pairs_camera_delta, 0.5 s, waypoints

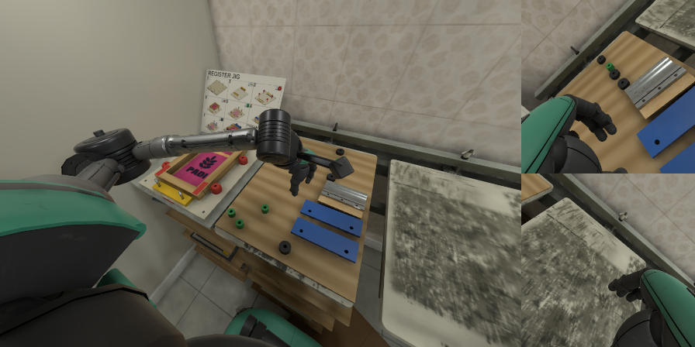R 524 155 279, 7 70 71, 50 -64 59, 96, tips 15 -12 123, 21 106 124, 4 106 125, -13 107 122, -28 104 102. L 102 29 449, 4 71 70, -59 59 -56, 40, tips 15 -19 125, 24 -74 126, 7 -74 126, -10 -40 66, -21 -39 60. Base. Head 30 38. Camera 1287, -5 -71 -70

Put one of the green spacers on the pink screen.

R: position x=-4 y=-4 z=+1 rotation rx=-0.2 ry=+0.1 rz=-0.2 thumb thumb_x=+0 thumb_y=+0 thumb_z=+0 | L: position x=-4 y=-1 z=+4 rotation rx=-0.2 ry=+0.1 rz=-0.1 grip=-1 thumb thumb_x=+0 thumb_y=+0 thumb_z=+0 index index_x=+0 index_y=+0 index_z=+0 middle middle_x=+0 middle_y=+0 middle_z=+0 ring ring_x=+0 ring_y=+0 ring_z=+0 little little_x=+0 little_y=+0 little_z=+0 | base forward=+1 left=-7 turn_left=+1.0
